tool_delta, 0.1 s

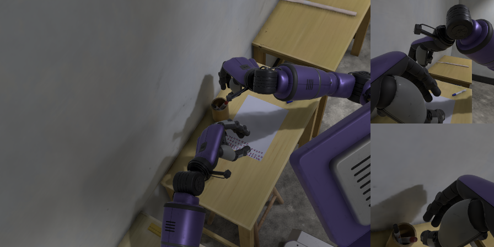R -20 1540 1107, -22 97 10, -30 -17 94, 23, tips 26 58 218, 41 106 219, 11 107 219, -17 71 115, -37 68 104. L 24 1491 819, 67 68 29, 13 27 -95, 34, tips 26 -52 218, 42 -112 219, 10 -112 219, -18 -70 115, -37 -68 104. Camera 2432, -12 85 52, 99 14 0

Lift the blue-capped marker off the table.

R446492488496498498507t500496500i500504500m500502500r500500500l500500499 L502500501500500500501t500500500i501499501m500500500r500500500l501500500
